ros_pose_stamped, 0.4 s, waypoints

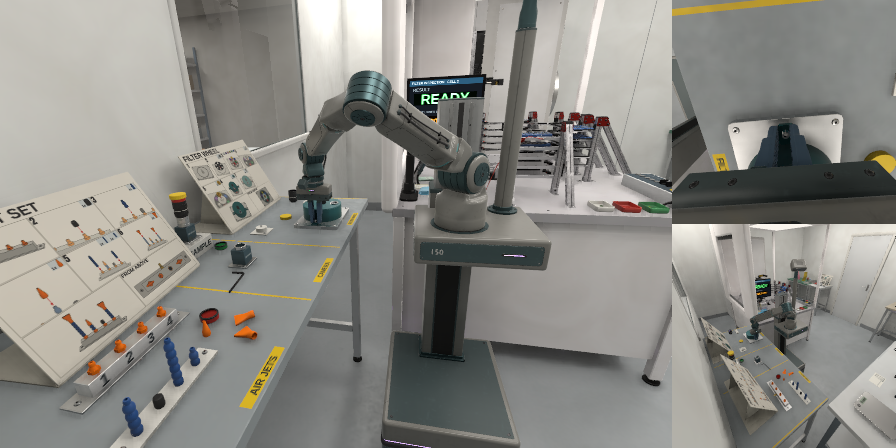R 29 -459 32, 0 -1 -100, -3 -100 1, 14. Base. Camera 1064 -143 420, -91 -22 -35, -21 98 -5
pose: {position: {x: 0.0290, y: -0.4594, z: 0.0321}, orientation: {x: 1.000, y: -0.013, z: 0.000, w: 0.005}}
gripper: {position: 0.0140}
base: {forward: 0.0000, left: 0.0000, turn_left: 0.000}

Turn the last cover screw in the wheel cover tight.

pose: {position: {x: 0.0329, y: -0.4668, z: 0.0322}, orientation: {x: 1.000, y: -0.014, z: -0.001, w: 0.002}}
gripper: {position: 0.0128}
